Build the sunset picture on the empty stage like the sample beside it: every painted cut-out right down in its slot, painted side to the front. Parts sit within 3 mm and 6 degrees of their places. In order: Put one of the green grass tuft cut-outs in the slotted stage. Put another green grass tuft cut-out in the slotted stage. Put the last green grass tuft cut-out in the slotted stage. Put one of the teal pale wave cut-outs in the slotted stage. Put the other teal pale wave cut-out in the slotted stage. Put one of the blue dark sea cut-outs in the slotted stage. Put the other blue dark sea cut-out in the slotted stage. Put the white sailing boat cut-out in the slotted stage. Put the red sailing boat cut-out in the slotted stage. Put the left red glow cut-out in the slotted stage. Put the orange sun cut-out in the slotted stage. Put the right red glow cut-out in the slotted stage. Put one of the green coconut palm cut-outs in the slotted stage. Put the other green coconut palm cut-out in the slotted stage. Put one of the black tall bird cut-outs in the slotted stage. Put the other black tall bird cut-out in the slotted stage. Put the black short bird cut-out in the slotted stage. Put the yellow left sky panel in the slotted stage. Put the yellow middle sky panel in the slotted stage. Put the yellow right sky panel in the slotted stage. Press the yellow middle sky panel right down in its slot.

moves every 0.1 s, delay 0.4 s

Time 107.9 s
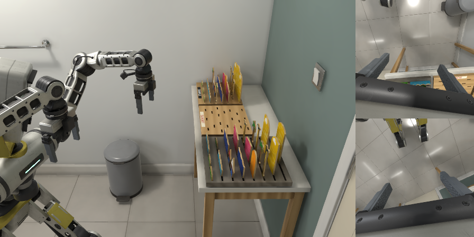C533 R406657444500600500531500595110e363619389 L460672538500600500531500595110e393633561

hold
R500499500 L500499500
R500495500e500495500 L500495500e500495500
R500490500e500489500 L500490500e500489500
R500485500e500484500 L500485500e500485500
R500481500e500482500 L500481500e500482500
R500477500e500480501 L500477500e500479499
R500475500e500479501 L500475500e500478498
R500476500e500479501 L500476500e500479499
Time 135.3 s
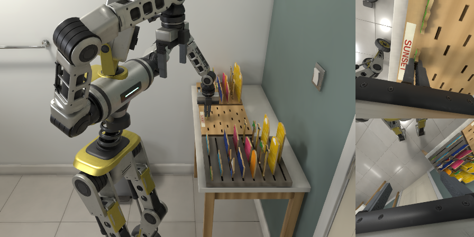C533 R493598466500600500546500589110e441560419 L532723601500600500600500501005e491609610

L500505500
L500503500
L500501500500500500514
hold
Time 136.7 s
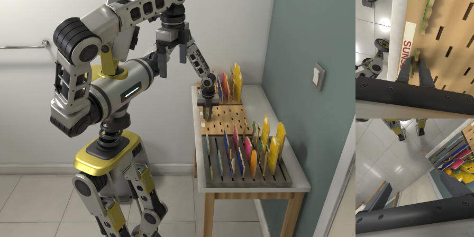C533 R493598466500600500546500589110e441560419 L532725601500600500600500501019e493611610

L497497449e507511501
L498498445
L498499445
L498499445
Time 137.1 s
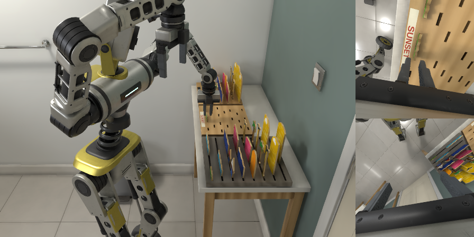C533 R493598466500600500546500589110e441560419 L532717591500600500600500501019e490606610

L497499445
L497499445
L498500444
L498500444
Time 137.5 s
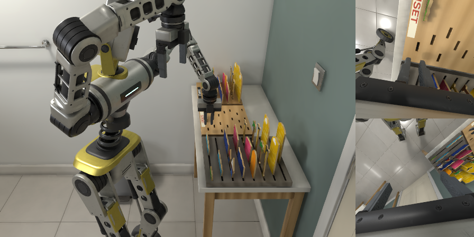C533 R493598466500600500546500589110e441560419 L531716568500600500600500501019e495612610

L497500445
L497499445
L498499445e529539461
L498500445e528534455
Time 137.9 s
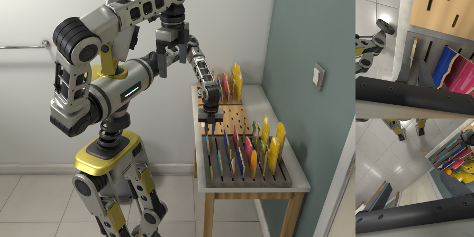C533 R493598466500600500546500589110e441560419 L531716544500600500600500501019e506628606

L498500445
L497500445500500500500
L497501450
L497503458
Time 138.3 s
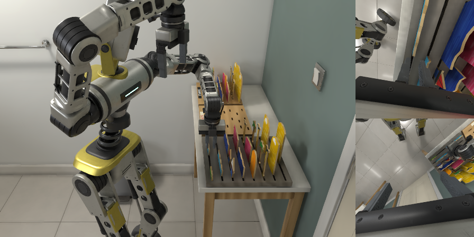C533 R493598466500600500546500589110e441560419 L531715520500600500600500501019e519646593

L498507472
L499510485
L500507494
hold
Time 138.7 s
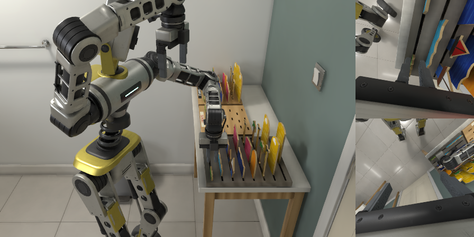C533 R493598466500600500546500589110e441560419 L530716497500600501600500501019e528658571

hold
L500504500
L500510500
L500515500
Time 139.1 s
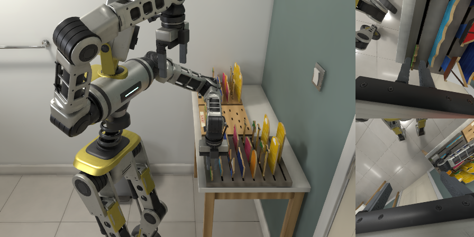C533 R493598466500600500546500589110e441560419 L530718491500600500600500501019e530662563

L500518500
L500515500
L500510500
hold
L500501500
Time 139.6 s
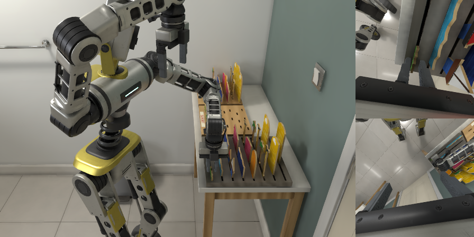C533 R493598466500600500546500589110e441560419 L530722491500600500600500501019e529664563

L500500500500500500481
hold
hold
hold
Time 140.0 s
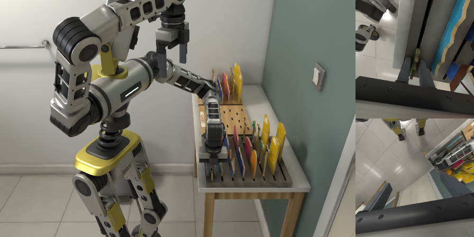C533 R493598466500600500546500589110e441560419 L530727491500600500600500501019e528665563

L500499500
L500493500
L500485500
L500478502
L500473505
